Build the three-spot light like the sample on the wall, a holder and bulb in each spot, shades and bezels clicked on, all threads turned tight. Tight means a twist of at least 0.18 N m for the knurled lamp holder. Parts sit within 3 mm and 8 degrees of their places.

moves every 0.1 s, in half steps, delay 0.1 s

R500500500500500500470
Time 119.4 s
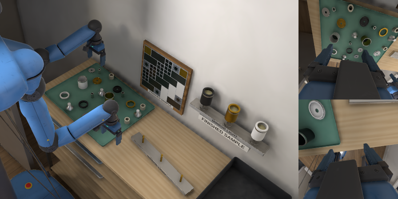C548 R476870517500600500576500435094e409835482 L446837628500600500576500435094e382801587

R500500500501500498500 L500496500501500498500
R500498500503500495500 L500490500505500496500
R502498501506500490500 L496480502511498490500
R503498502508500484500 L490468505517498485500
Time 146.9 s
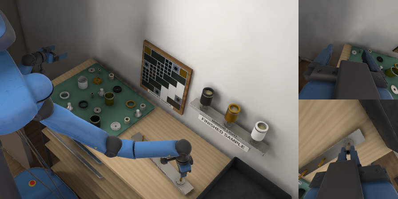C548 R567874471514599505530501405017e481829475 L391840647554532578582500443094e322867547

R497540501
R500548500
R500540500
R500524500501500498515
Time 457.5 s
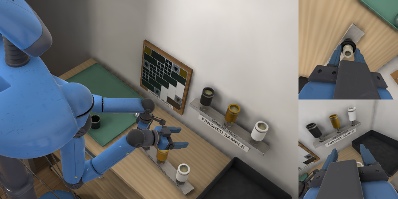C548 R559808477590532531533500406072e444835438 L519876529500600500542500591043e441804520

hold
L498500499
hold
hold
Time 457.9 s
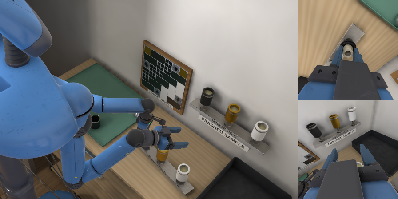C548 R559808477590532531533500406072e444835438 L519876529500600500542500591030e441804520

hold
L500500500500506500500
L500500500500544500500
L500500500500584500500
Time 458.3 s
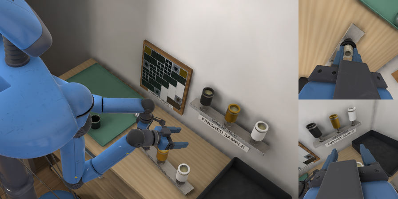C548 R559808477590532531533500406072e444835438 L519876529500600500548500588029e441804520

L500500500500600500500
L500500500500602500500
L500500500500604500500
L500500500498604499500
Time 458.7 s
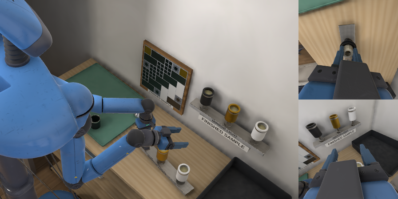C548 R559808477590532531533500406072e444835438 L519876529500600501595500532029e441804520

L500500500498602499500
L500500500500602500500
L498500499500604500500
L498500499500604500500
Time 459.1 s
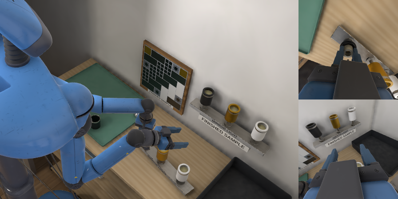C548 R559808477590532531533500406072e444835438 L519876529500600500590500456029e441804520

L498500499500604500500
L498500499500604500500
L498500499500604500500
L498500499500604500500
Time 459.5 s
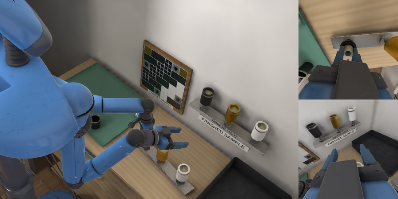C548 R559808477590532531533500406072e444835438 L519876529500600500532500405029e441804520

L498500499500604500500
L498500499500604500500
L498500499500604500500
L497500501500604500500
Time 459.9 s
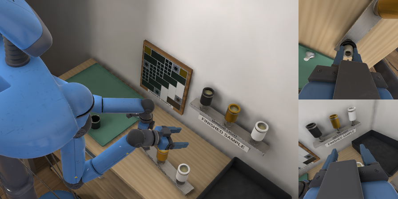C548 R559808477590532531533500406072e444835438 L519876529500600500455500411029e441804520

L497500501500604500500
L497500501500604500500
L499500502500602500500
L499500502500602500500
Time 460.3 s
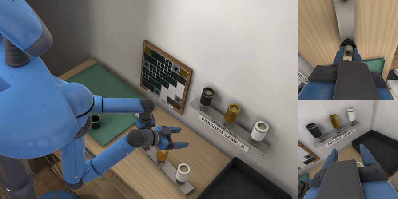C548 R559808477590532531533500406072e444835438 L519876529500600500405500468029e441804520

L499500502500604500500
L499500502500604500500
L499500502500604500500
L499500502500604500500
